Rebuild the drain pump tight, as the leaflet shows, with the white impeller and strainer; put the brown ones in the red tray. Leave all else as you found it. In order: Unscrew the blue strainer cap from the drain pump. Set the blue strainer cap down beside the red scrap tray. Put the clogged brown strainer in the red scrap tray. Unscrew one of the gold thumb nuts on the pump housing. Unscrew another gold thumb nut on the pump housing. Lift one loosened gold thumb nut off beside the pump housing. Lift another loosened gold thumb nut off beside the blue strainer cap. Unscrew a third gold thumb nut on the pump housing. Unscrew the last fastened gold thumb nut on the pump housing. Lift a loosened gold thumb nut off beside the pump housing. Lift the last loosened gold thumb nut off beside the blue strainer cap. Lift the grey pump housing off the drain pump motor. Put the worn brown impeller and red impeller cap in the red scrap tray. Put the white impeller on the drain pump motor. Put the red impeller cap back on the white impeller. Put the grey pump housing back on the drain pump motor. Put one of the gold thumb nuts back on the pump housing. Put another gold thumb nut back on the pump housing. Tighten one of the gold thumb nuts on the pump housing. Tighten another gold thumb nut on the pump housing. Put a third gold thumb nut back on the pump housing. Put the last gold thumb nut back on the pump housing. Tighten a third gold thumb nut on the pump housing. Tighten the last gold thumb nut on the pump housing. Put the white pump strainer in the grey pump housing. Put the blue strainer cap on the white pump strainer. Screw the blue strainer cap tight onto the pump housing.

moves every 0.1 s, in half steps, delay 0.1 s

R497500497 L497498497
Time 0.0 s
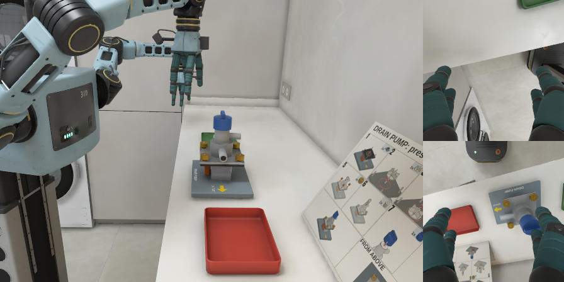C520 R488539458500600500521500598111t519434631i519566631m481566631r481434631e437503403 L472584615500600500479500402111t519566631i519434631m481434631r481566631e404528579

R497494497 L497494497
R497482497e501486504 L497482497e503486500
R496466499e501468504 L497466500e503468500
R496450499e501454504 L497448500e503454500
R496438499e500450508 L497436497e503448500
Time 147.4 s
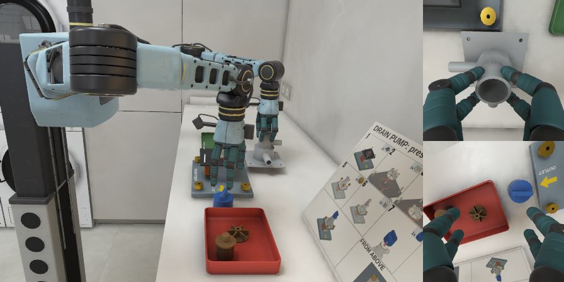C520 R514584422500600500532500595088t519448631i519552631m481554632r481447632e462516368 L552587509501600500496500600019t520516628i519480630m481480630r481520630e485529549

Rt500511500i500489500m500489500r500512500 L428386453
Rt500511500i500489500m500488500r500512500 L413406444i501548461m501549460r501451460
Rt500512500i500489500m500489500r500512500 L395438430
Rt500511500i500488500m500488500r500512500 L384464424500502503500e497480503
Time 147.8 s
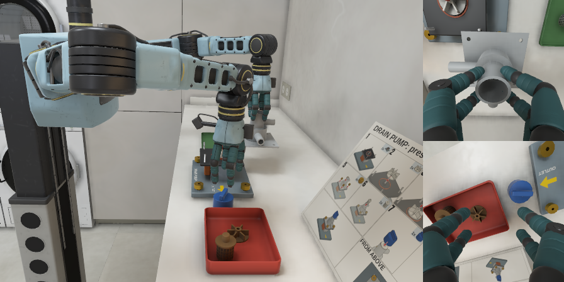C520 R514584422500600500532500595060t519463631i519539631m481541631r481460631e462517368 L541567501501600500496500600019t520516628i519480630m481480630r481520630e484519553

Rt500505500i500490500m500489500r500510500 L380490420e499490499
Rt500504500i500495500m500495500r500505500 L385506423e501496490
Ri500496500m500495500r500504500 L407516438
Rt500508498i500490498m500491498r500510498 L433516457
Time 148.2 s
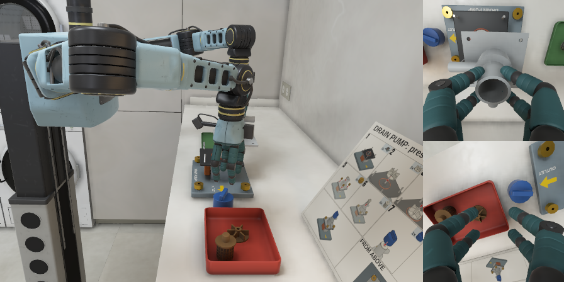C520 R514584422500600500532500595040t519472631i519528631m481529631r481472631e462516368 L522564488501600501497499600019t520516628i519480630m481480630r481520630e483517554

Rt500501500i500498500m500498500r500502500 L461510477
Rm500499500
Lt497471484i501548461m501549460r501451460
Ri500502500m500501500 Li501548461m501549460r501451460
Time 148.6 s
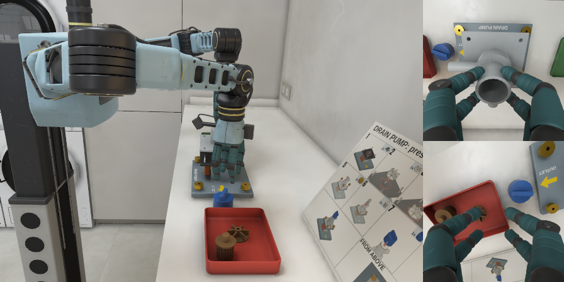C520 R514584422500600500532500595032t519475631i519524631m481525631r481476631e462516368 L513566482500600500497500600019t520516628i519480630m481480630r481520630e484517552

Li501548461m501549460r501451460
Li501548461m501549460r501452460
L496502501500500497500t498471484i501548461m501549460r501452460
L494506500498500493500i501547461m501549460r501452460
L494508497498500493500t497472485i502547462m501549460r502452460
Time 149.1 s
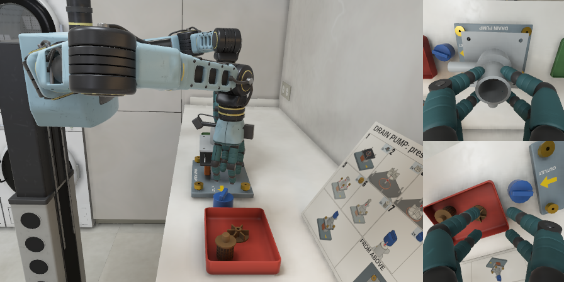C520 R514584422500600500532500595035t519474631i519526631m481526631r481475631e462516368 L513566482500600500497500600020t520517628i519481630m481480630r481520630e484517552

L496508499i502547462m502549460r502452460
L496506501i502547462m502549460r502452460
L497506503i502547462m502549460r502452460
L497506503i502547462m502549460r502452460
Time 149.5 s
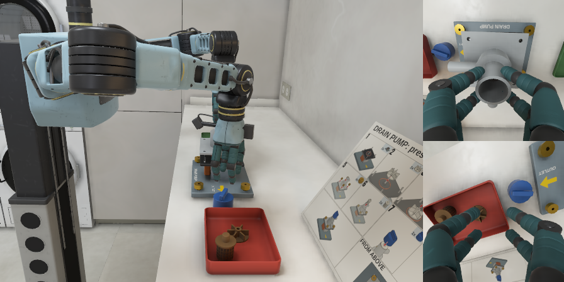C520 R514584422500600500532500595035t519474631i519526631m481526631r481475631e462516368 L513568481503600500497500600020t520517629i519481630m481480630r481520630e484518553

L499508501i502547462m502549460r502452460
L497508503i502547462m502549460r502452460
L496508501i502547462m502549460r502452460
L499496501i502547462m502549460r502452460
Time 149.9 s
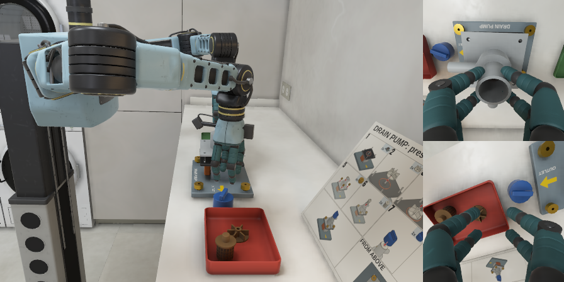C520 R514584422500600500532500595035t519474631i519526631m481526631r481475631e462516368 L513569481503600500497500600020t520517629i519481630m481480630r481520630e484519553

Li502547462m502548460r502452460
Li502547462m502548460r502451460
Li502547462m502548460r502451460
Li502547462m502548460r502451460
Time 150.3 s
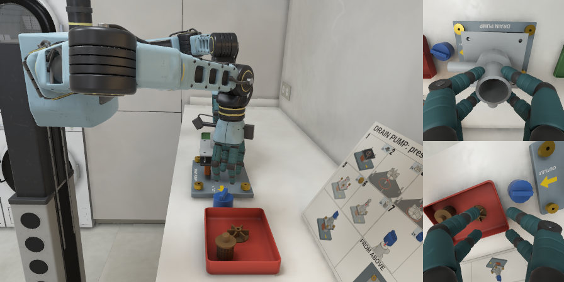C520 R514584422500600500532500595035t519474631i519526631m481526631r481475631e462516368 L513569481503600500497500600020t520517629i519481630m481480630r481520630e484519553

Li502547462m502548460r502451460
Li502547462m502548460r502452460
L496496501501500499500i502547462m502548460r502452460
L496492501i502547462m502548460r502452460
L496490501i502547462m502548460r502451460
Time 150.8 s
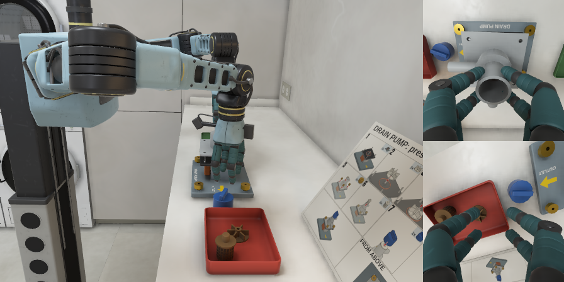C520 R514584422500600500532500595035t519474631i519526631m481526631r481475631e462516368 L513569481503600500497500600020t520517629i519481630m481480630r481520630e484519553

L497488503t497472485i502547462m502549460r502451460
L497490503500498500500i502547462m502549459r502451459
L497492503i502547462m502549459r502451459
Li502547462m502549459r502451459
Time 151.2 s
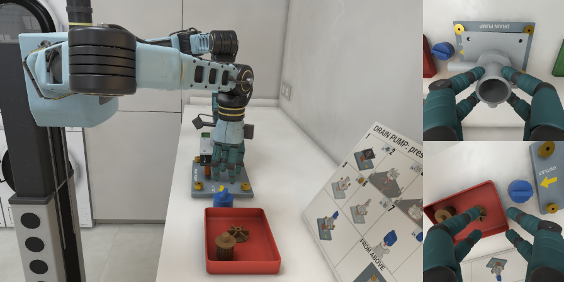C520 R514584422500600500532500595035t519474631i519526631m481526631r481475631e462516368 L513568481504600500496500600020t520517629i519481630m481480630r481520630e484518553

Li502547462m502549459r502451459
Li502547462m502549459r502451459
Li502547462m502549459r502451459
Li503547462m502549459r502451459
Li503547462m502549459r502451459
L500502503499500501500i503547462m502549459r502451459
L500504503t497472486i503547462m503549459r503451459
L500504503i503547462m503549459r503451459
